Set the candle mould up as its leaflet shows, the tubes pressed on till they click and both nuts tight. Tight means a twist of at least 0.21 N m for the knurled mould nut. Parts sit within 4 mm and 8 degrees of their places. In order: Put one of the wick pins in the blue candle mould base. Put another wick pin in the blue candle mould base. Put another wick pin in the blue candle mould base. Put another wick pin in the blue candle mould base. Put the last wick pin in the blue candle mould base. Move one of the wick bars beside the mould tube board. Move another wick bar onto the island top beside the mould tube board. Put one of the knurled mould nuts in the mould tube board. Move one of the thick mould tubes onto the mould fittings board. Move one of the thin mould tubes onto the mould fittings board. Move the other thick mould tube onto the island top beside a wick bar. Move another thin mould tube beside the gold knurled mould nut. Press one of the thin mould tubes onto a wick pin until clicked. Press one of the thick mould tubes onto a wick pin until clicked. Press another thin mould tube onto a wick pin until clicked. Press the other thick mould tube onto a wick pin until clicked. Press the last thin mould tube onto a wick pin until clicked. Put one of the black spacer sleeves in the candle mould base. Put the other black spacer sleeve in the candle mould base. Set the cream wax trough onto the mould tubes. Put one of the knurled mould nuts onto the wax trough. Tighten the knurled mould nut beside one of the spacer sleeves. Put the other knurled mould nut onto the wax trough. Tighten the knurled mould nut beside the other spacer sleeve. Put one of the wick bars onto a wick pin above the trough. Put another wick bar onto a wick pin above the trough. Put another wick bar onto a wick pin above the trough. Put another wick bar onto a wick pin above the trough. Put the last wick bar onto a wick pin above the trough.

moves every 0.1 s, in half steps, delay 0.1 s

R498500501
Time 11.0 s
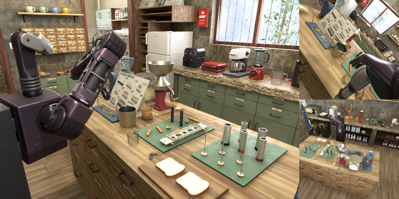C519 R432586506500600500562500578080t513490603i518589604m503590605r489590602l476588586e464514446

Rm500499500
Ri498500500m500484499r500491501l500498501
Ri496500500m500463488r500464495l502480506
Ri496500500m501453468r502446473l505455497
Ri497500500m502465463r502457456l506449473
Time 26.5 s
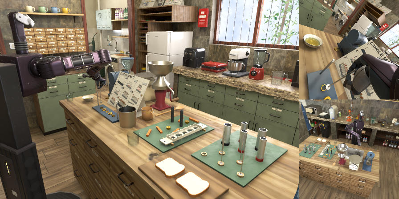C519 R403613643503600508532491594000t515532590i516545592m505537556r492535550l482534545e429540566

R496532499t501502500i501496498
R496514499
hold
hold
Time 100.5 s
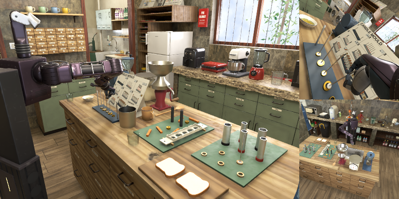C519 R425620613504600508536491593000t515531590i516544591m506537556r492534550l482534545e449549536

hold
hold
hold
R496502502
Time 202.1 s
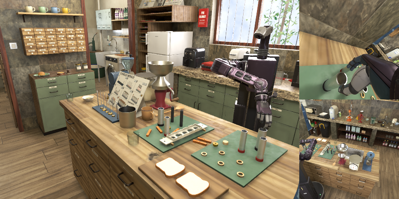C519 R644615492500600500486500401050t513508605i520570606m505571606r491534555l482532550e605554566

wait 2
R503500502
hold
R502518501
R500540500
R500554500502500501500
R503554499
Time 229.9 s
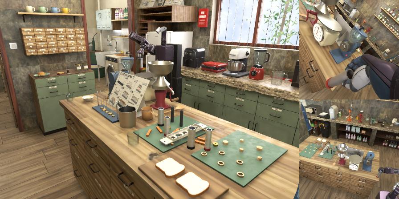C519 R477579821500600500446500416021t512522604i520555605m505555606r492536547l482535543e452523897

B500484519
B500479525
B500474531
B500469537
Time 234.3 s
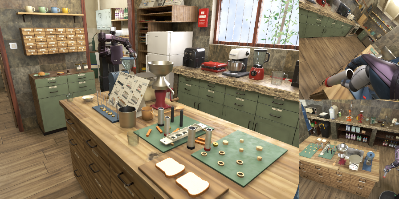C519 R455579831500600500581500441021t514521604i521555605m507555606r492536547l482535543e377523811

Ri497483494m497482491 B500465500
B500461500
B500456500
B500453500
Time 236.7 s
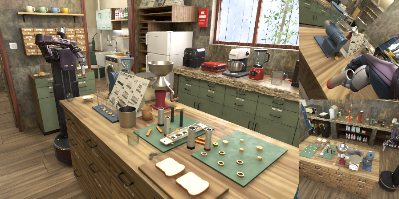C519 R338579742500600500581500442020t511522604i521555605m504555606r492536547l482535543e261523722

B500447500
Rt505532486 B500450500
B500454500
B500458500
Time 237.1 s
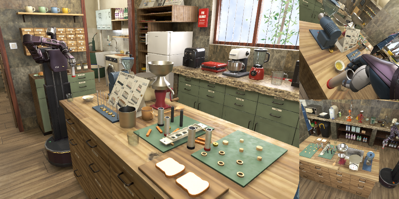C519 R320579728500600500581500442020t511522604i521555605m504555606r492536547l482535543e243523708

B500462500
B500466500
B500470501
B500474501
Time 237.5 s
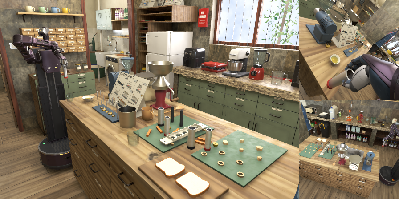C519 R307579718500600500581500442021t512522604i521555605m504555606r492536547l482535543e230523698

Ri496482493 B500479500
B500484500
B500489500
B500493500
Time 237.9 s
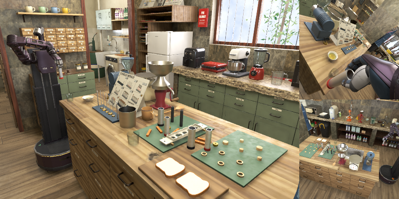C519 R299579712500600500581500442021t512522604i519556605m503555606r492536547l482535543e223523692

hold
B500497504
B501492511
B501486518
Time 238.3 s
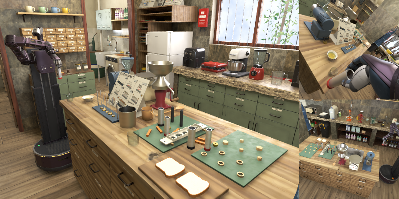C519 R298579711500600500581500442021t512522604i518556605m503555606r492536547l482535543e222523691

B501481525
B501477531
B502472537
B503467544
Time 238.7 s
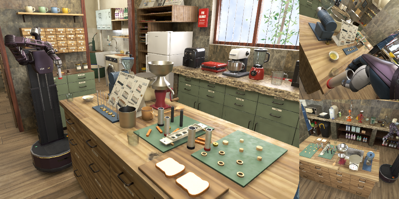C519 R298579711500600500585500448021t512522604i518556605m503555606r492536547l482535543e223523685

B503463550
B503459555
B504455560
B505452564
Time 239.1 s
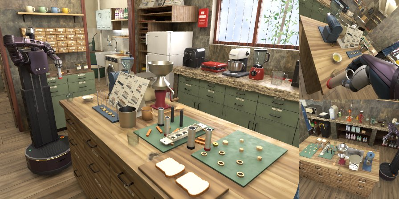C519 R298579712500600500592500461021t512522604i518556605m503555606r492536547l482535543e227523675

B505448570
B505445573
B506442578
Rt502533485i499482493 B507440581
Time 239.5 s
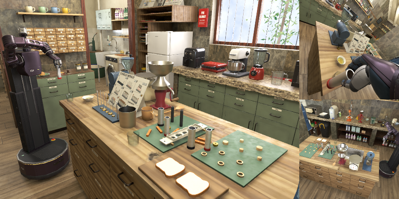C519 R297579712500600500598500480021t512522604i518556605m503555606r492536547l482535543e235523662

B507439582
B507437584
B507437584
B507436586
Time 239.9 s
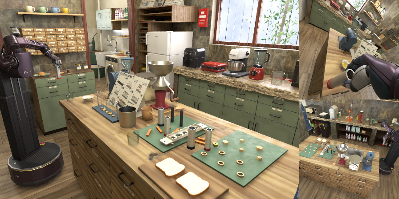C519 R296579712500600500600500504021t511522604i519555605m503555606r492536547l482535543e248523648

B507436586
B507436586
B508436586
B507438583
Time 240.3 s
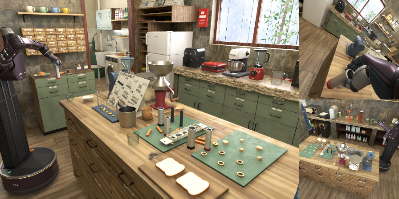C519 R294579712500600500596500530021t510522604i519555605m503555606r492536547l482535543e265523638

B507439581
B506441579
B506444575
B505446572
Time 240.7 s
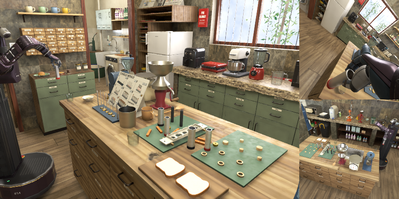C519 R294579711500600500586500552021t510522604i519555605m503555606r492536547l482535543e283523632

Rt505533486 B505449568
B505452565
B504457559
B503460553
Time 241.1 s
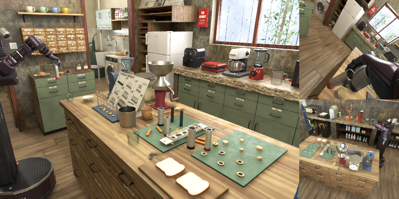C519 R294579710500600500573500568021t511522604i519555605m503555606r492536547l482535543e299523631

B503464548
B502468542
B502473537
B501478529
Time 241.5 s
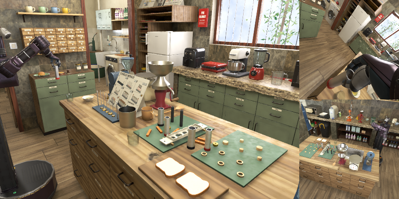C519 R293579710500600500562500578021t511522604i519555605m503555606r492536547l482535543e310523632

B501483522
B501488516
B501493510
hold
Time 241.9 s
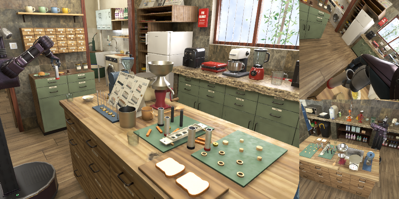C519 R293579710500600500557500582021t511522604i519555605m503555606r492536547l482535543e315523634

B499496501
B499492501
B499486503
B499481505
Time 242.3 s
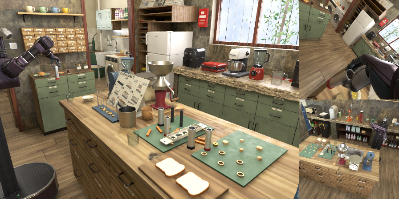C519 R293580709500600500556500583021t511522604i519555605m503555606r492536547l482535543e317523632

B499475506
B499470507
B498466508
B498462509
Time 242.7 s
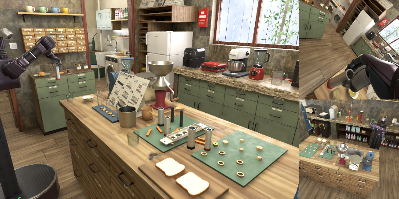C519 R299579702500600500554500584021t511522604i519555605m503555606r492536547l482535543e323523626

B498457510
B498453511
B497449512
B497446513
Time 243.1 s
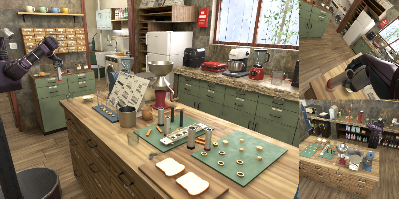C519 R307579690500600500552500585021t511522604i519555605m503555606r492536547l482535543e334523615

B497443514
B498441514
B498438514
B497436515
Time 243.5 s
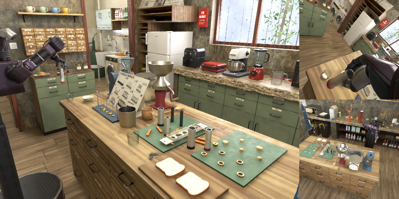C519 R320579674500600500548500588021t511522604i519555605m503555606r492536547l482535543e349523600

B497435516
B497433516
B497433516
B497432516
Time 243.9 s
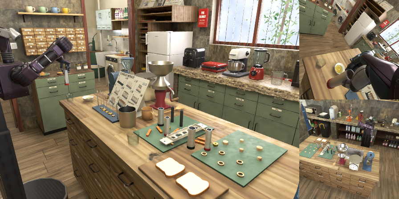C519 R335579657500600500544500590021t511522604i519555605m503555606r492536547l482535543e368523585

B497433516
B497433516
B497435516
B497435515
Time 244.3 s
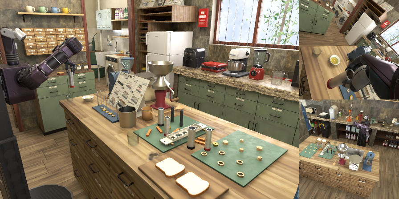C519 R351579640500600500540500592021t511522604i519555605m503555606r492536547l482535543e387523569

B497437515
B497440514
B498443514
B498445513
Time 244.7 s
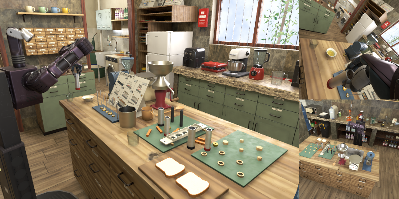C519 R367579624500600500536500593021t511522604i519555605m503555606r492536547l482535543e407523555

B498448512
B497452511
B498456511
B498460510
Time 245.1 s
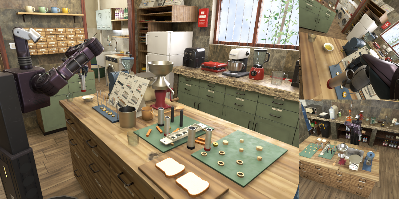C519 R381579612500600500532500595021t511522604i519555605m503555606r492536547l482535543e423523545

B498464508
B498469507
B499474506
B499479505
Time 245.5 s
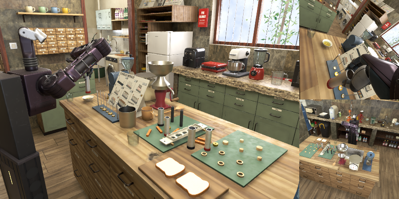C519 R391579604500600500530500595021t511522604i519555605m503555606r492536547l482535543e434523538

B499485504
B499490503
hold
hold
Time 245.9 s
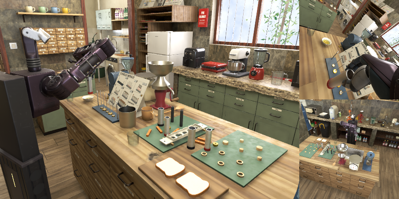C519 R396579600500600500529500596021t511522604i519555605m503555606r492536547l482535543e440523535

hold
hold
hold
R504496526
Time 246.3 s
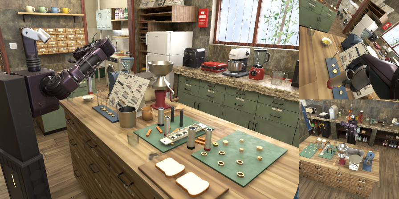C519 R395579601500600500529500596021t511522604i519555605m503555606r492536547l482535543e440523534

R505492559
R509488594
R512488612t505533486i498481493
R514486622e460522566
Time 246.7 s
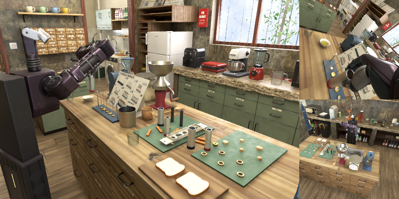C519 R397578610500600500529500596021t511522604i519555605m503555606r492536547l482535543e438525540

R515486625e452526571
R514500622e449536572
R513526610e452550571
R508568576e472556553
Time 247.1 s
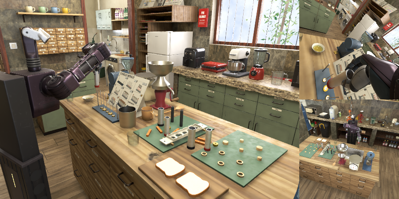C519 R401576634499600499529501596021t512521604i519555605m503555606r492536547l482535543e429530553

R504604537e495556533
R500624509e508558521
R498628499e510558517
R496624498e508560517
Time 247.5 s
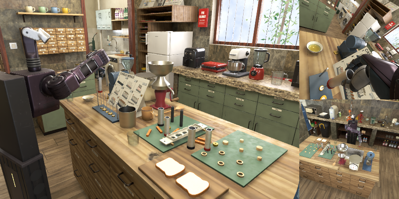C519 R402594644500600499529501596021t512521604i519555605m503555606r492536547l482535543e426541561

R496614498e504558517
R496592498e502550512
R496564498e498536510
R498534499
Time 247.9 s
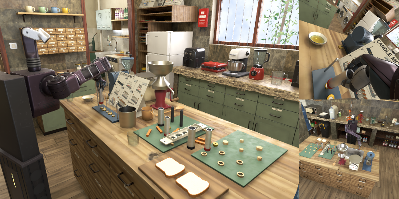C519 R402616644500600500529500596021t512521604i519555605m503555606r492536547l482535543e427552564

R499514497
hold
hold
hold
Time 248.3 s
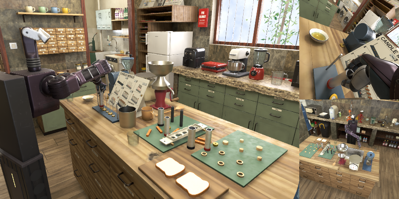C519 R402621644500600500529500596021t512521604i519555605m503555606r492536547l482535543e427555565

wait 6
R496500498
hold
R496504498501500498500
R496508498
R495510498501500498500
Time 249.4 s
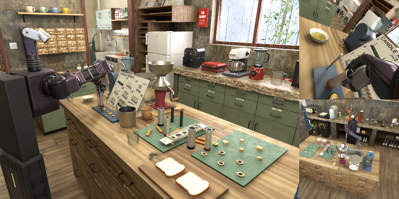C519 R402621644500600500529500596021t512521604i519555605m503555606r492536547l482535543e427555565

R496508498
R496508498501500498500
R498508499
R498510499
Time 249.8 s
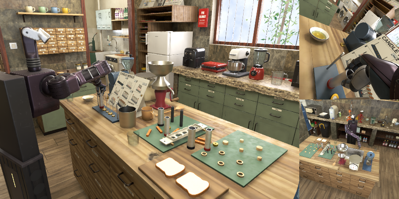C519 R402623644501600501529499596021t512521604i519555605m503555606r492536547l482535543e427556565

R498506499
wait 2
R498502499
R498506499
R499510497
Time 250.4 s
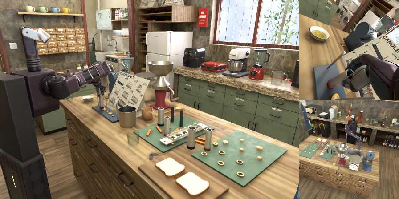C519 R402624644501600501529499596021t512521604i519555605m503555605r492536547l482535543e427557566

R499514497
R499518497
R498522499
R498526499
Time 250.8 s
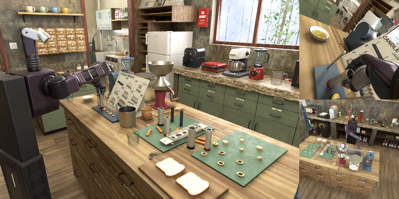C519 R402625644501600502529498596021t512521604i519555605m503554605r492536547l482535543e427558566

R498528499t503533485i498481492m501483492
R498530499t504534485i498484494
R498534499
hold
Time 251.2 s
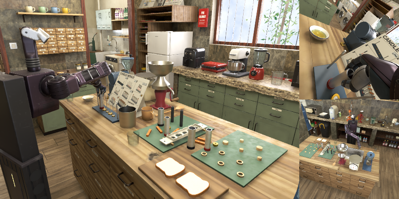C519 R402626644502600502529497596021t512521604i521554605m505554605r492536547l482535543e427559566

R496520498
R496512498
R496508498
R496502498
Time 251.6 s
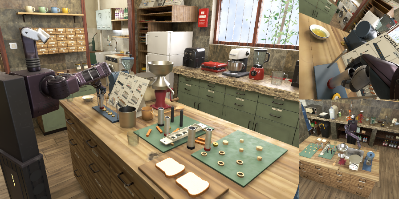C519 R402627644502600502529498596021t512521604i520555605m505555605r492536547l482535543e427559566

R496502498
R496502498
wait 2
R496502498t503525492i498489497m500487495
R496500498t501508499i499497500m500496499
R496498498t500499500i500501500m500501500
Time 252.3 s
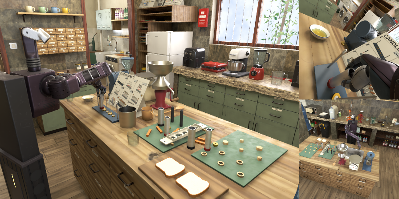C519 R402627644501600501529499596022t512520605i520556605m505555605r492536547l482535543e427559566

R496494498t500497500i500503500m500503500
R496470498t500495500i500505500m500505500e500476496
R498440499t500486499i500516499m500516499r500500503l500499501e501460492
R502404496t501488500i500513500r500498505l500498504e505442485
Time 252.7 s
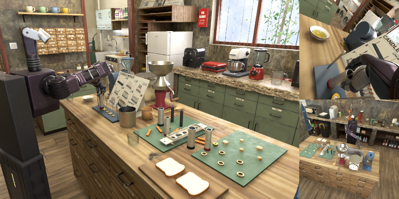C519 R402623644501600501529499596031t512516605i520560605m505559605r492536547l482535543e427557566

R511388490t501493500i500508500m500509500r500499503l500499503e513436475
R544406469r500498505l501499505e539444456
R578442447t500501500r500499504e565462437
R604480432m500499500l501499503e582484422
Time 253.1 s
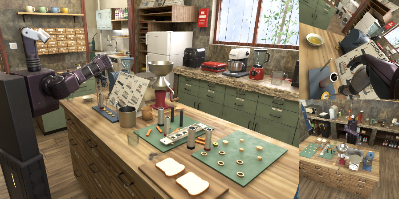C519 R407605640502600501529498596052t513507605i520571605m505571605r492534553l482533547e430546560

R612500424e583496414
R612512422497500501500r500500501l500500501e579506410
R610514424e570512409
R612512424e562514407
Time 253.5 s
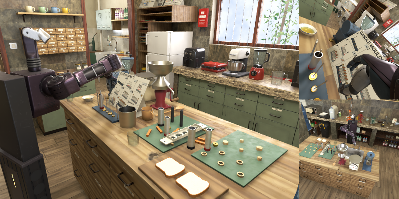C519 R429605626501600501529499596050t513508604i520571605m505571605r492534555l482533550e446544544

R612512424e553516408
R612512424e544516408
R612514424e537520409
R609512425499498502500e531522415
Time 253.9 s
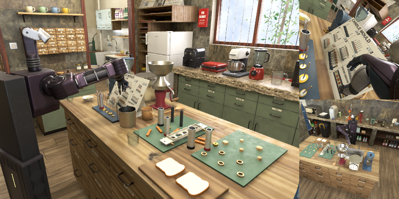C519 R452608611501600500529499596050t513508604i520571605m505571605r492534556l482533550e457547526

R609512425
R612512424
R612514422
R612512424
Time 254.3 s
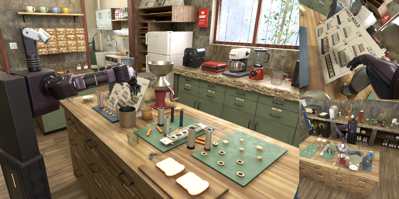C519 R474610596500600500528500596050t513508604i520571605m505571605r492534556l482533550e462552510

R611512426e506522452
R612512424
R611512426
R608512427498500499500
